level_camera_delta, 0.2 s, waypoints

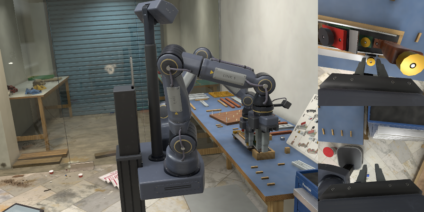R 333 410 984, 0 100 0, 27 0 -96, 23. L 423 571 1447, 0 100 0, 19 0 -98, 31. Base. Camera 1499, -1 24 97, 100 6 0

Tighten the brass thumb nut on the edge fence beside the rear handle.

R500500500500500500500 L500499500500479500491 B500500500
